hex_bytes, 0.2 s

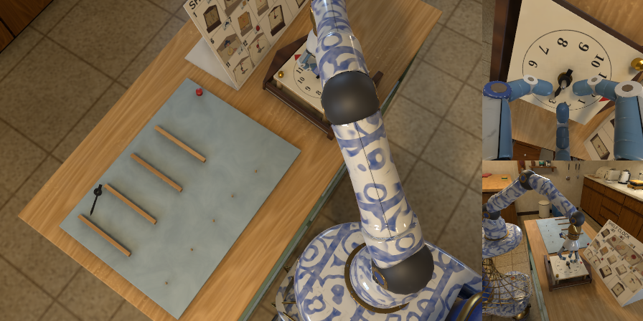R 187 1098 682, 10 100 -3, -70 9 71, 30, tips 0 -23 133, 20 11 133, -20 11 133. Base. Camera 1213, -2 93 36, 100 3 0

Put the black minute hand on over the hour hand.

8007FE7E5800800800C9E800800800800800800800800800800800800
